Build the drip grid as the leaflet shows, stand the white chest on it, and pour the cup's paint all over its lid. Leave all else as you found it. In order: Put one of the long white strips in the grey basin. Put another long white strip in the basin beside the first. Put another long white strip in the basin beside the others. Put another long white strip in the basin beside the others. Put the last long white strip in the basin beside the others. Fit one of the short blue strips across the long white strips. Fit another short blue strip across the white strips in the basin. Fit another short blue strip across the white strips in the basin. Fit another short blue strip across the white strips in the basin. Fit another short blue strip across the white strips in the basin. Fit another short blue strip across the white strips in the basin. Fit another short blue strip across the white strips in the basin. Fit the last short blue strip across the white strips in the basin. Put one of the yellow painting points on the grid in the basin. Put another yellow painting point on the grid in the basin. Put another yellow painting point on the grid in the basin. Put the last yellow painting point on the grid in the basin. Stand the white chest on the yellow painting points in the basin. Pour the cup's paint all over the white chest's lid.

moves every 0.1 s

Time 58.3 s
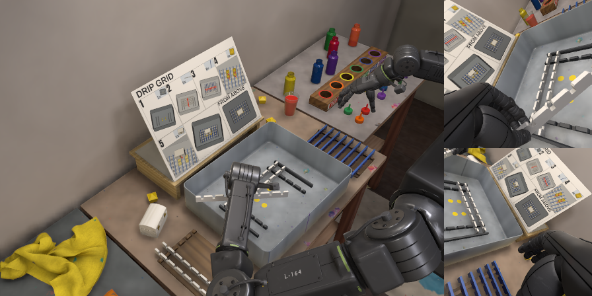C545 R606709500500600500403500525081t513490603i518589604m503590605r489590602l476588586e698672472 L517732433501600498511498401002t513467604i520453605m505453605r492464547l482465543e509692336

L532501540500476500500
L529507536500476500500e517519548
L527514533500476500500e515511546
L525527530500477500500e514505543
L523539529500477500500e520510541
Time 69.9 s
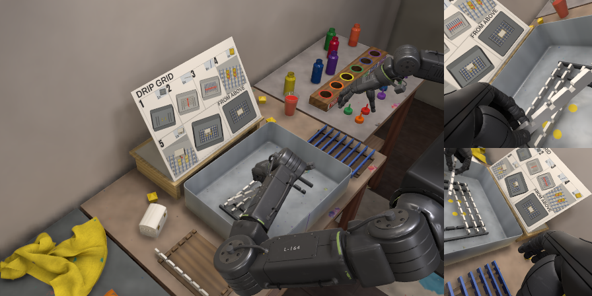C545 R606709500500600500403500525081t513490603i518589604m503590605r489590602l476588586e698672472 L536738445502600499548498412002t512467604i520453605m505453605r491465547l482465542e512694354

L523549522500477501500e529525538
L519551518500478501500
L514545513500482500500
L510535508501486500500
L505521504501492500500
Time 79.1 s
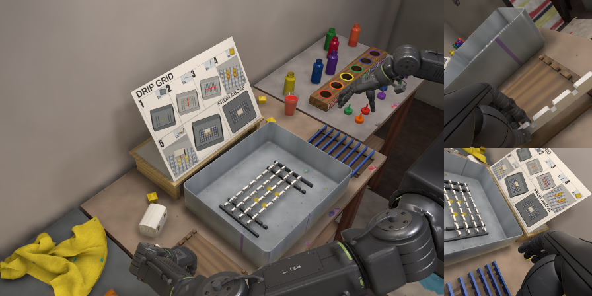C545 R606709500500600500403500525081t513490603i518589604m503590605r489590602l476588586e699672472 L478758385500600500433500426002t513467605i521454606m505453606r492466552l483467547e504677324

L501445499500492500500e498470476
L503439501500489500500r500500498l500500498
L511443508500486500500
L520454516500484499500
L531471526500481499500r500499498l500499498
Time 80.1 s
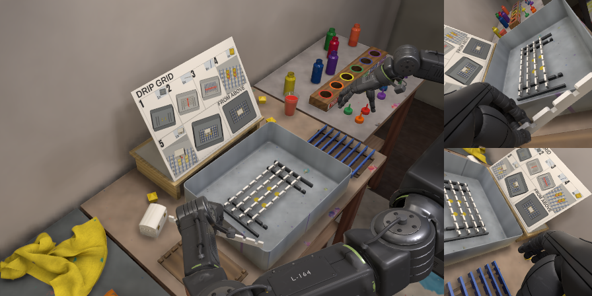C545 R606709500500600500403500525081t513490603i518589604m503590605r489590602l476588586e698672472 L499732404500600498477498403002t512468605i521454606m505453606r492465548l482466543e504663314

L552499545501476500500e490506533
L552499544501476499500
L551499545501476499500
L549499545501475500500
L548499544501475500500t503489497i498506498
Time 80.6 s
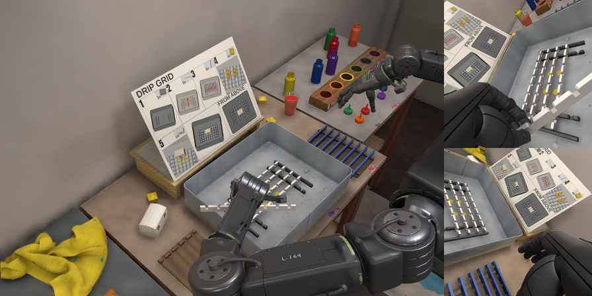C545 R606709500500600500403500525081t513490603i518589604m503590605r489590602l476588586e698672472 L521732423501600498511498401002t512468605i521454606m505453606r492464547l482465542e501669331

L547501542501475500500
L543506538501476500500e511528562
L538513533501476500500
L534527528501476500500
L531540525500476500500e526532550
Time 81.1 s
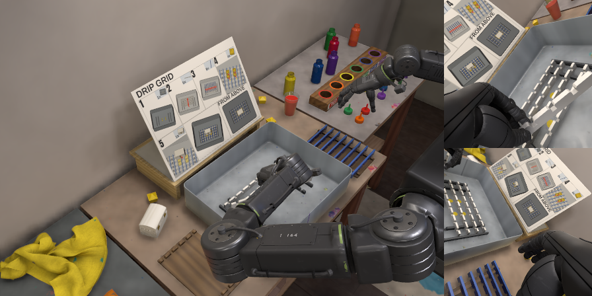C545 R606709500500600500403500525081t513490603i518589604m503590605r489590602l476588586e699672472 L539736439502600499546498411002t513468605i520454606m505453606r492464547l482465542e506682356

L526550520500477500500e526523549
L521551516500479500500e524511547
L515544512500482500500e521505539
L510533508500486500500e518503531
L506519504500491500500e511502518
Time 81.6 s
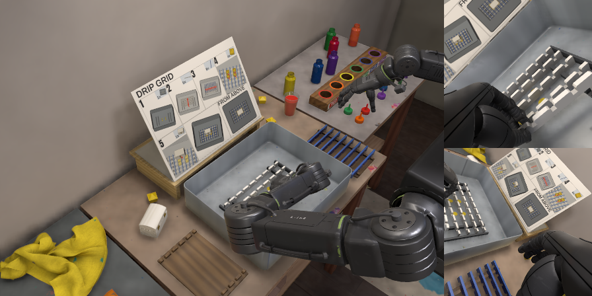C545 R606709500500600500403500525081t513490603i518589604m503590605r489590602l476588586e699672472 L548754447502600499568498427002t513468605i520454606m505453606r492464547l482465542e516689375

Le505501509
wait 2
L500500499
L500500499
hold
L500502499501500501500e501498503
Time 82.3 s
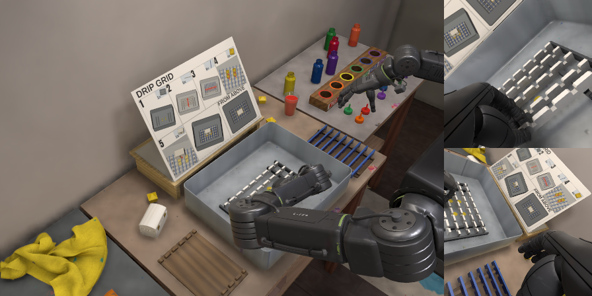C545 R606709500500600500403500525081t513490603i518589604m503590605r489590602l476588586e699672472 L549758447502600499572498431002t513468605i520454606m505453606r492464547l482465542e517689377

L500505499501499502500e503497506
L500507499e503496508
L500507499e503497507
L500507498e502499505
L500507498
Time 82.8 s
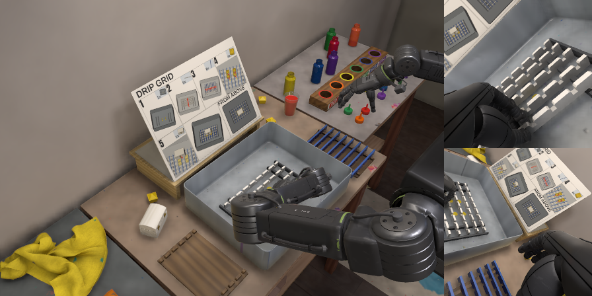C545 R606709500500600500403500525081t513490603i518589604m503590605r489590602l476588586e699672472 L549761448500600500573499432002t513468605i520454606m505453606r492464547l482465542e518688379

L500507498
L500507499
hold
hold
hold
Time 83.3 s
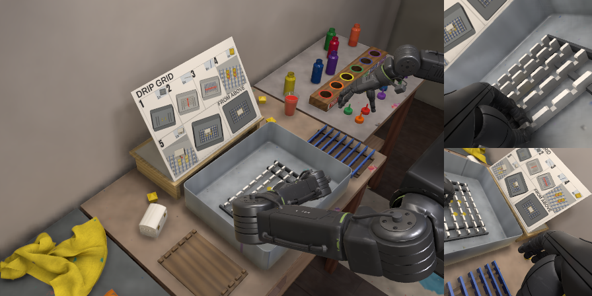C545 R606709500500600500403500525081t513490603i518589604m503590605r489590602l476588586e699672472 L549763447500600500573499432002t513468605i520454606m505453605r492464547l482465542e519689379

hold
Ri499500500m500494500r500499500
Ri498500500m500472495r500483501l501493503
Ri496500500m501453477r501456489l503469505
Ri496500500m502455463r502446464l506449489
Rm502474466r502462455l505453465
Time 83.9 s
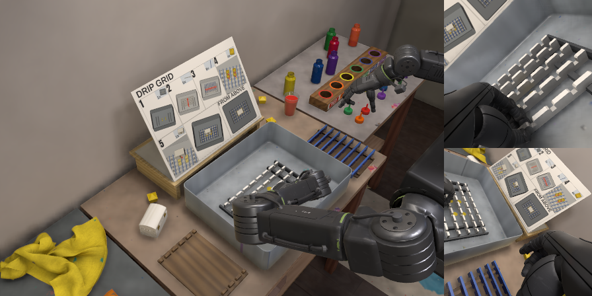C545 R606709500500600500403500525065t513490603i514589604m504545586r490548592l478558591e698672472 L549763447500600500573499432002t513468605i520454606m505453605r492464547l482465542e519689379

Rr501485464l504475461
Rm500498492l501494475
Rm500499495l500501491
R501501498500501500500t500502501i500497501m500500496r500500498l500500496 Lt501492497i499506498m500504498
R504509496500504500500t500508501i500491501 Lt500497499i500502499m500501499
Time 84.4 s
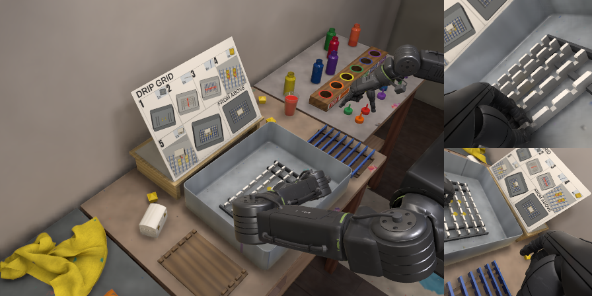C545 R606709500500600500403500525060t513489603i513588604m505536564r491533556l482533552e699672472 L549763447500600500573499432002t513468605i520454606m505453605r492464547l482465542e519689379

R509519492500508500500t500511501i500488501 L500499499t500501500i500499500m500499500
R515532488501512500500t500512501i500489500 Lt500501500i500498500m500498500
R520543485501516500500 L501498499t500502500i500498500m500498500
R524551482501520500500i500494499 Lt500502500i500497500m500497500
R525555481500521500500t500503498i500490499 L500496498t500506500i499494500m500494500r500500501l500500501
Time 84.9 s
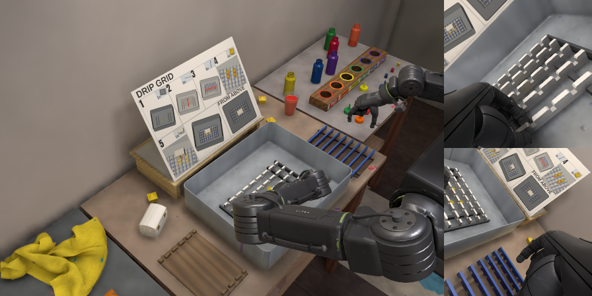C545 R611721497500600500408500539039t513504606i513573606m505537562r491533555l482533550e703684461 L549763448501600500573499432006t512470605i521452606m505451605r492464547l482465542e519689379

R523555482500521500500t500507499i500489500 L500490498t500505500m500496500r500502503l500501503
R519554485500519500500t500510500i500488500 L499481498t500501499i500499499m500499500r500501505e494484504
R512553489500515499500t500511500i500489500 L497472496500502500500t500504499i500496499m500496500l501502504e489469507
R507552493500511499500t500511500 L492465492500503500500t500509500i500491500m500490500r500500502l500500503e483454507
R504545496501507499500t500510500 L485459484500506500500t500515500i500485500m500485500r500500502e477447496
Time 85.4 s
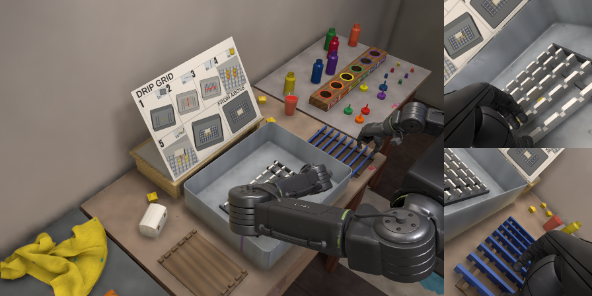C545 R619745491500600499422500563020t513514605i513557605m505537562r491533555l482533550e705699444 L548756447500600500572500431016t512475604i520446605m505446605r492466552l482467546e515680380

R501534498501504500500t500510500i500497500 L478454477500508500500l500500502e472448480
R500519498501502500500t500508498i501490497m500500499r500501499 L472452470499510500500e470453464
Rt500501500i500499500m500499500r500501500 L469455466499511500500r500500502e471458453
Rt500502500i500499500m500500501 L464462462499512500500l500500501e473469439
Rt501515496i502489496m500500499r500500499l500500499 L461471458500513500500e478474431
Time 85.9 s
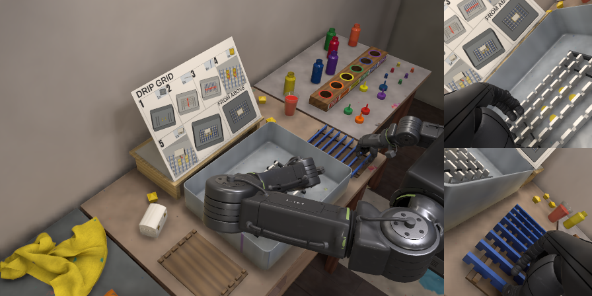C545 R620756490500600500426500567007t513524604i513551605m505536562r491534555l482533550e703703440 L536736435500600500561500421044t512489605i520433605m505432605r492466554l482467549e503661366

Rt499501500i499502501m500501500r500500501l501500500 L457481455500513500500r500500501e483479424
Rt500505499i500496499r500499500 L455489453500512500500l501501501e490481424
Rt499494502i498508503m500500501r500500501l500500501 L455494452500511500500e496486425
Rt500496501 L455495453500511500500e503492425
Ri499505501 L455495453500511500500e510497426
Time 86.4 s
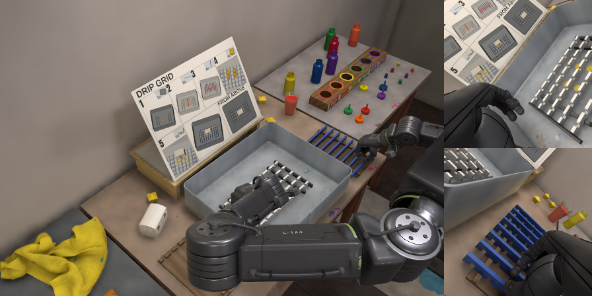C545 R620756490500600500426500567003t513528604i513550605m505537562r492534556l482533550e703703440 L517731416500600500546500411044t512489604i520433605m505432605r492466555l482467550e499654333

L455496453500512500500e516502429
L456496454500511500500e519502436
L458496456500511500500e521504446
L463496462500509501500
R501500500 L470496470500508501500
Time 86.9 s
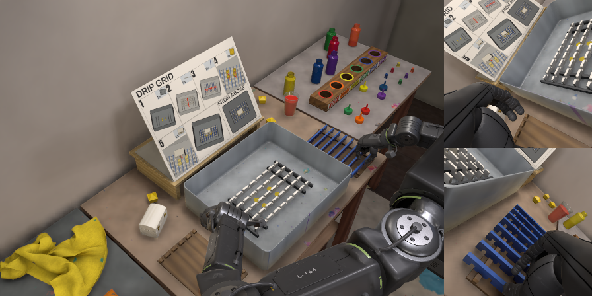C545 R619756490500600500426500567006t513526604i513552605m505537563r492534556l482533550e703703440 L498729397501600500531500405044t512489604i520433605m505432605r492466555l482467550e506655307

L482498481
hold
hold
hold
hold
hold
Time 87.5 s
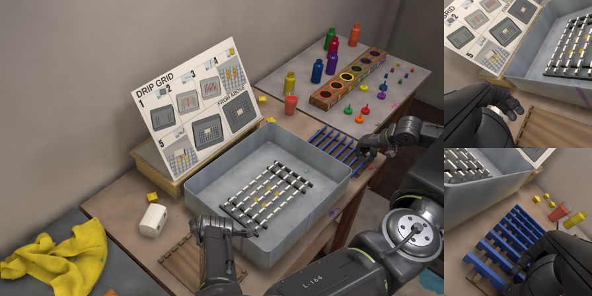C545 R620756490500600500426500567006t513526604i513552605m505537563r492534556l482533550e703703440 L494729393500600500527500404044t512489604i520433605m505432605r492466555l482467550e509655302

hold
L501500499
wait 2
R500507500 L501499499
R500514500
R500519500
R500517499
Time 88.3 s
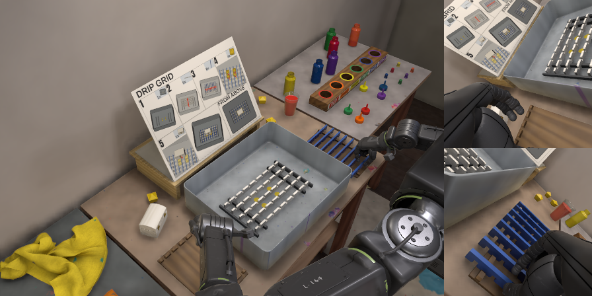C545 R619760490500600500426500567006t513526604i513552605m505537563r492534556l482533550e702705439 L494729392500600500527500404044t512489604i520433605m505432605r492466555l482467550e509655302

R501512499
R501506499
hold
Rt500502500i500498500
Rt500505500i501496500
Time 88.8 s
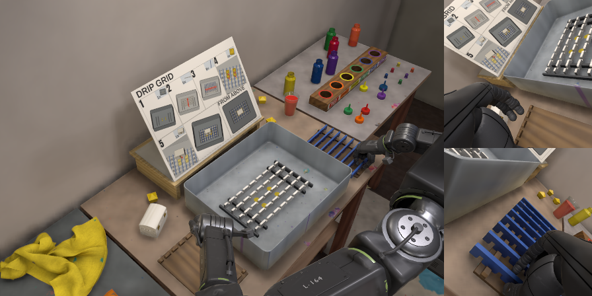C545 R619763490500600500426500567006t513526604i513552605m505537563r492534556l482533550e701706438 L494729392500600500527500404044t512489604i520433605m505432605r492466555l482467550e509655302

Ri501496500
Rt500504500i501495500
Rt500504500i500496500
Rt500504500i500495500
Rt500502499i500498499
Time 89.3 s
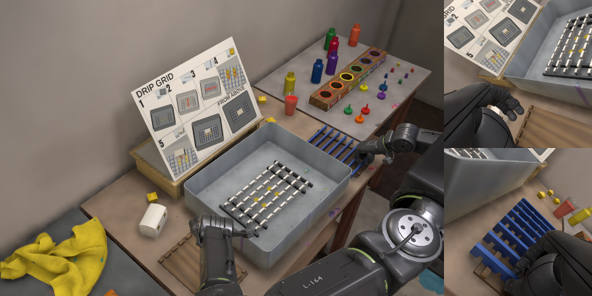C545 R619763490500600500426500567000t513531605i513547606m505537563r492534556l482533550e701706438 L494729392500600500527500404044t512489604i520433605m505432605r492466555l482467550e509655302

Rt500506497i501494497m500500498r500500498l501500498
R501498500i501494497m500500497
R501490500t500508498i501493498r500500497
R501480500m500500497l501500498
R500469499500498500500t501507499m500500497r500500498
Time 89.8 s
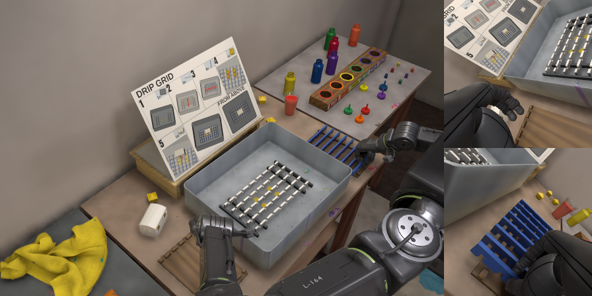C545 R619762490500600500426500567000t512532604i514546605m505537560r492534553l482533548e702705439 L494729392500600500527500404044t512489604i520433605m505432605r492466555l482467550e509655302

R500459499500496500500i501492497r500500498l500500498
R500447499500493501500
R499440499500490501500m500500497r500500498l500500498
R490443495501487501500
R479453489501484501500
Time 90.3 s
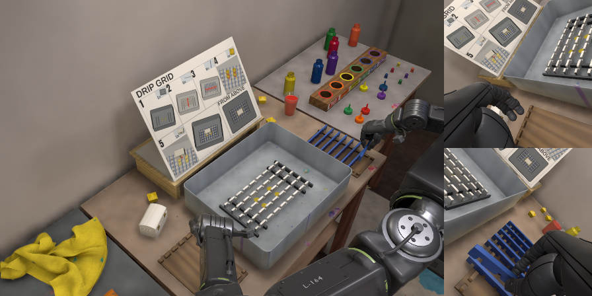C545 R619742490499600500420499560000t512531605i514546605m505537556r492534551l482533546e707694447 L494729392500600500527500404044t512489604i520433605m505432605r492466555l482467550e509655302

R467469483501482501500
R458483480501479501500
R452494476501478501500e468506534
R447499474501477502500e460518528
R445500472500476502500e452528521
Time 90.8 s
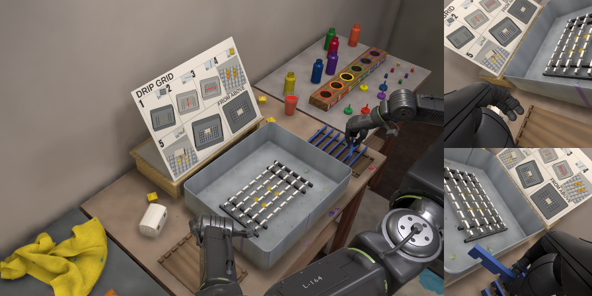C545 R601731482498600502405498532000t512531605i514546605m505537555r492534550l482533545e697693461 L494729392500600500527500404044t512489604i520433605m505432605r492466555l482467550e509655302

R443500471500476502500i501494498r500501499l500501500
R442500471501476502500
R441500471501476502500
R441500471501476502500
R442500472501476502500
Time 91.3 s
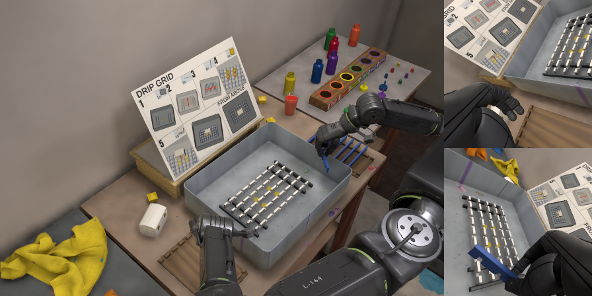C545 R576732470496600502400496498000t512532605i514546605m505537555r492534549l482534545e673705467 L494729392500600500527500404044t512489604i520433605m505432605r492466555l482467550e509655302

R444500472501476502500
R446501473501476502500e441503508
R450506475501477502500e447499507
R455513478501477502500
R460526480501477503500
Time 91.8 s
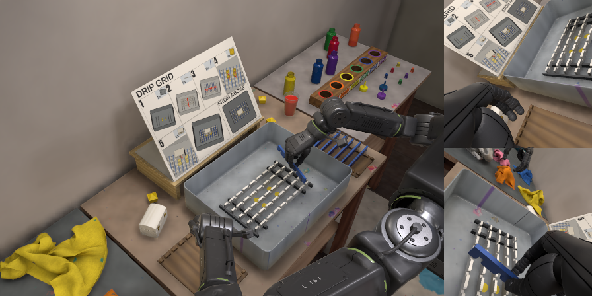C545 R553734460494600502407495464000t512532605i514546605m505537555r492534549l482534545e649707470 L493729392500600500527500404044t512489604i520433605m505432605r492466555l482467550e509655302

R463537482501477503500
R468545484501478502500
R473547487501479502500
R480542490501482502500
R485532493501486502500
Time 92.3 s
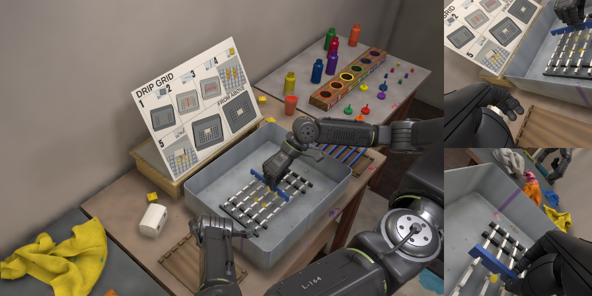C545 R541749454491600500422493438000t512532605i514546605m505537555r492534549l482534545e634710465 L493729392500600500527500404044t512489604i520433605m505432605r492466555l482467550e509655302

R492519496
hold
hold
hold
hold
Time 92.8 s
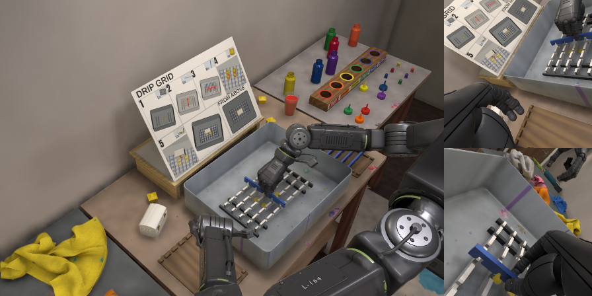C545 R537756453490600500428493431000t512532605i514546605m505537555r492534549l482534545e630710464 L494729392500600500527500404044t512489604i520433605m505432605r492466555l482467550e509655302

R501500499501500499500
R500502499502501498500
R500503499503502497500
R500504499504502497500
R501505499503502497500
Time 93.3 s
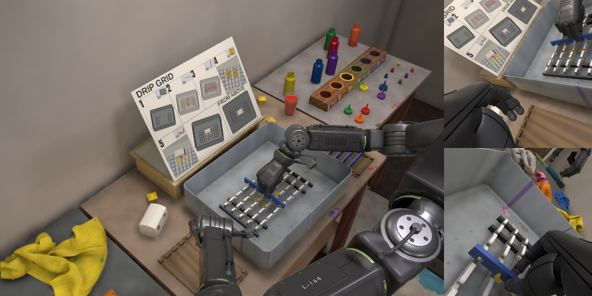C545 R537757453493600503426497432000t512532605i514546605m505537555r492534549l482534545e629710463 L493729392500600500527500404044t512489604i520433605m505432605r492466555l482467550e509655302

R501506499
R501507500
R502507500
R502507500
R502507500t502508497r500501499l500501499
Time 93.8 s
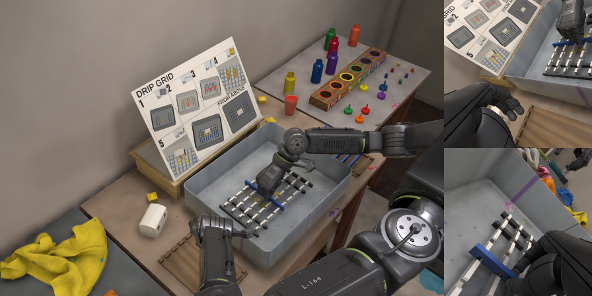C545 R537760453495600505426499433000t513532605i514546605m505537555r492534549l482534545e629711463 L493729392500600500527500404044t512489604i520433605m505432605r492466555l482467550e509655302

R501505500
hold
hold
hold
R502501499501499501500t502513495i502488495
R502503499501499502500t503521491i504481491
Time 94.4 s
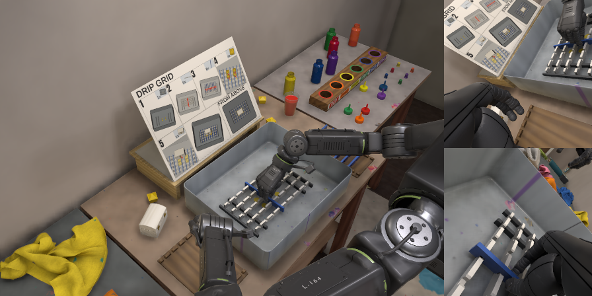C545 R537762453495600505426499433000t513532604i514546605m505537555r492535549l482535544e629711462 L494729392500600500527500404044t512489604i520433605m505432605r492466555l482467550e509655302

R503505500502499503500t503524489i504478489m500500499
R503506500501499503500r499501499l500500499
R502505500501499502500m500501498
hold
Rr500500499
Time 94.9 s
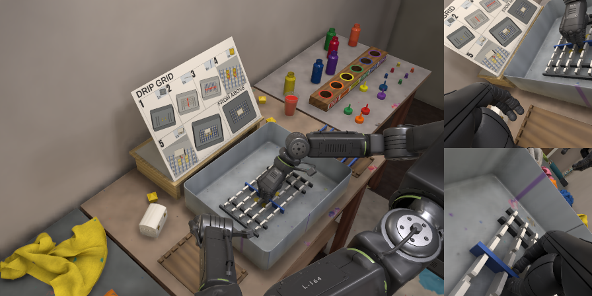C545 R538764453491599507427498432000t513533604i514545605m505538553r491536547l481535543e630712462 L494729392500600500527500404044t512489604i520433605m505432605r492466555l482467550e509655302

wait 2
R502500500t502512496i502489496
Rt499500500i500499500
R502499500t500499500i500501500
R501499500t500498500i499501500
R501498500t500498499i499502499
R501496500t500498500i499502500
R501489500t500496500i499505500m500498503r500500501l500500502
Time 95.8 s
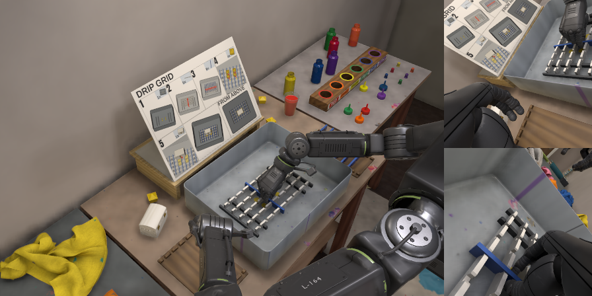C545 R538763452492599506427498432001t512530604i514548605m505538553r491536547l481535543e630712462 L493729392500600500527500404044t512489604i520433605m505432605r492466555l482467550e509655302

R502480501i499504500m500499503r500498505l500499503
R506470503500504501500m500499506r500499504l501498503
R512463506499508500500l501499504
R521455511499514500500r500499503
R528449515498518500500m500500502
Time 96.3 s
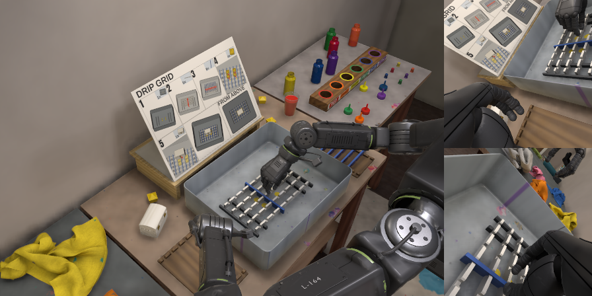C545 R541751454492599507422498438005t512527604i513552605m505537559r491535552l482533548e635710466 L493729392500600500527500404044t512489604i520433605m505432605r492466555l482467550e509655302

R536451520498521500500m500500502r500499503l500500501
R542458523498522499500l500500501
R544472524498522499500m500500502l500500501
R544484525498522499500m500500502r500500501
R547493526498523500500
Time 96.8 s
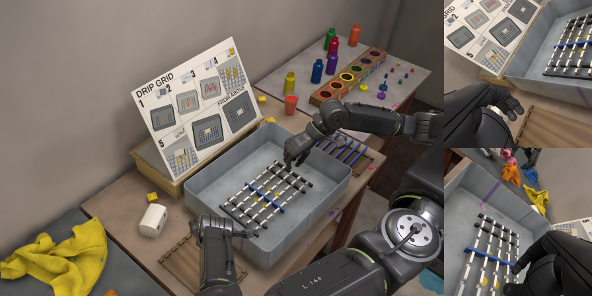C545 R557735464494600507406497465005t512526604i513552605m505536561r491533555l482533549e654706471 L494729392500600500527500404044t512489604i520433605m505432605r492466555l482467550e509655302

R552498529498523499500l500500501
R555499531498523499500
R556500531498523499500
R556500531498523500500
R556500531498523499500
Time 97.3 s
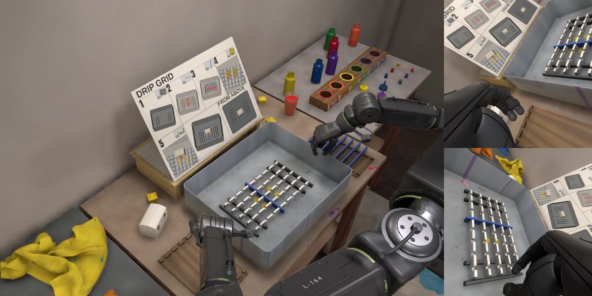C545 R580734476497600505400497500005t512526604i513552605m505536562r492533555l482533550e679698471 L494729392500600500527500404044t512489604i520433605m505432605r492466555l482467550e509655302

R556500532498523499500
R554500531498523499500e546458495
R548503527499523499500e539463493
R542508523499523499500
R537520520499523499500
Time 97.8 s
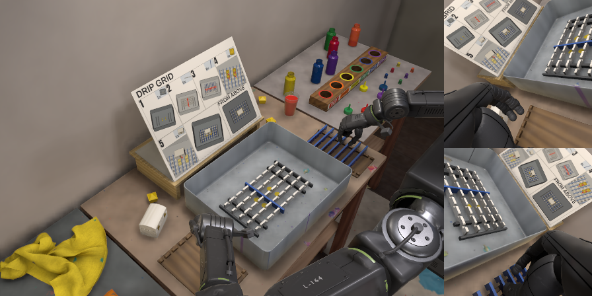C545 R602735489498600503406498534005t512526604i513552605m505536562r492533555l482533550e698682468 L494729392500600500527500404044t512489604i520433605m505432605r492466555l482467550e509655302

R534533518498523499500
R528543513498523499500
R522546509499522499500
R515541505499518499500
R510532503500513500500
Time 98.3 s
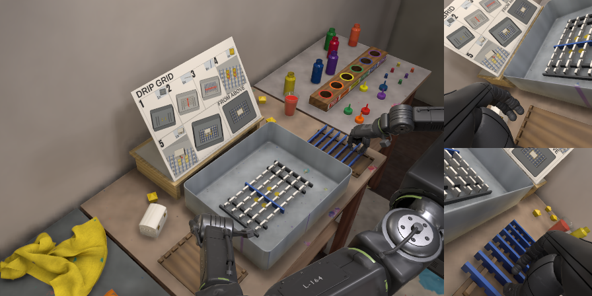C545 R613750494500600500420500560005t512526604i513552605m505536562r492533555l482533550e702689459 L494729392500600500527500404044t512489604i520433605m505432605r492466555l482467550e509655302

R505519501500508500500
R502509500
hold
hold
R501500499
R501501499
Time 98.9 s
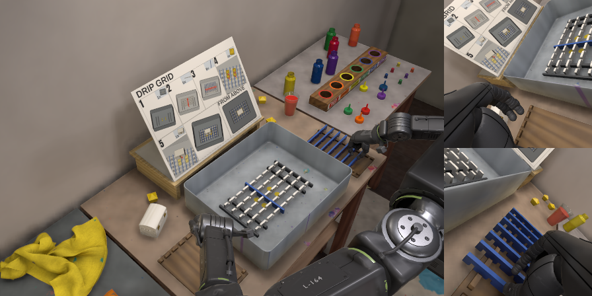C545 R614756495500600500426500567005t512526604i513552605m505536562r492533555l482533550e701694456 L494729392500600500527500404044t512489604i520433605m505432605r492466555l482467550e509655302

R500507500
R500513500
R500518500
R500517499
R500512499
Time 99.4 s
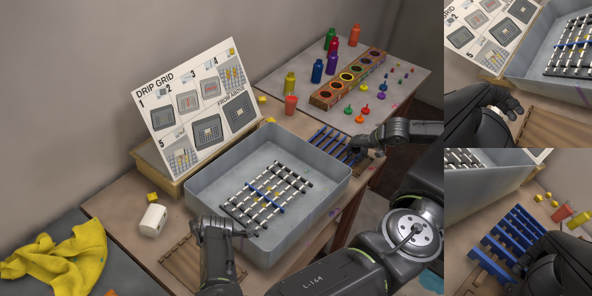C545 R614761495500600500426500567005t512526604i513552605m505536562r492533555l482533550e700697454 L494729392500600500527500404044t512489604i520433605m505432605r492466555l482467550e509655302

hold
hold
Rt500502500i500498500
Rt500504500i500496500
Rt500504500i500496500
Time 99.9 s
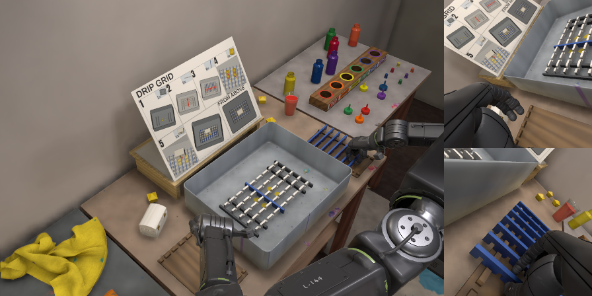C545 R614763495500600500426500567003t513528604i513551605m505536562r492533555l482533550e699698454 L494729392500600500527500404044t512489604i520433605m505432605r492466555l482467550e509655302

Rt500504500i501495500
Rt500504500i501495500
Rt500504500i501495500
Rt500501499i500498499
Rt501506498i501494498m500500499r500501499l501500499
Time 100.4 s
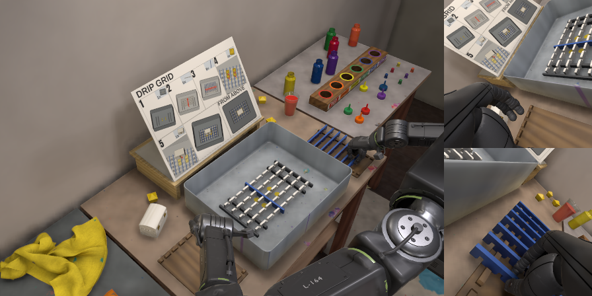C545 R614763495500600500426500567000t512531605i514547606m505536562r492533555l482533550e699698454 L494729392500600500527500404044t512489604i520433605m505432605r492466555l482467550e509655302

R501498500t501507497i501494497m500500497r500500497l501500498
R501491500t501508498i501493498
R501481500m500500497r500500498l500500498
R501469500500498500500m500500497r500500498l500500498
R501458500500496500500r500500498
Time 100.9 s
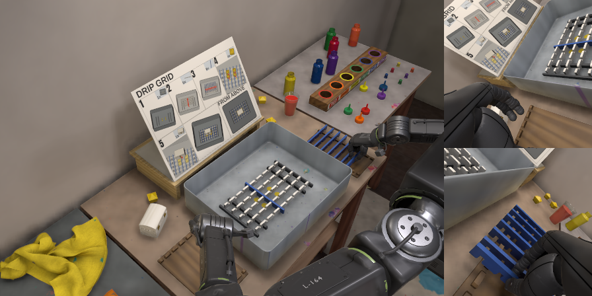C545 R614758495500600500426500567000t513532604i514546606m505537558r492534552l482533547e701695455 L494729392500600500527500404044t512489604i520433605m505432605r492466555l482467550e509655302

R501447500500493500500
R499441498500490500500i501493497m500500498r500501498l500500498
R490443493501487500500
R479452486501485501500
R467469479500482501500
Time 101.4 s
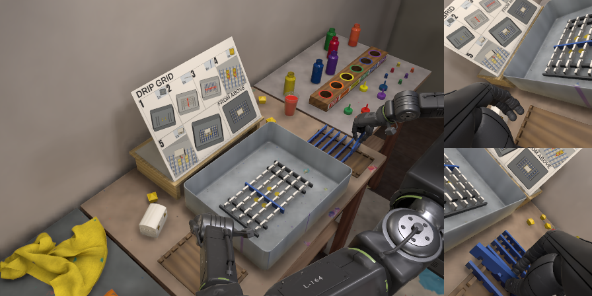C545 R611735493500600501417499555000t513532604i514546605m506537556r492534550l482533545e703677465 L494729392500600500527500404044t512489604i520433605m505432605r492466555l482467550e509655302

R459483473500480501500m500501499r500501499l500501499
R451494469501478501500
R445498465501477501500
R441499463501476501500
R440499463501476501500
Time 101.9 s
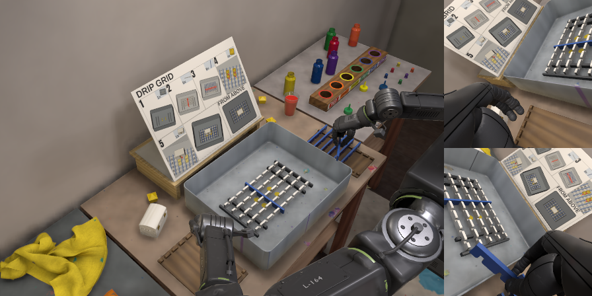C545 R593731482499600502405498530000t513532604i514546605m506538555r492535549l482534544e688691470 L494729393500600500527500404044t512489604i520433605m505432605r492466555l482467550e509655302

R440500463501476501500
R441499463501476502500
R442499463501476502500
R442499463501477502500
R443500464501477501500
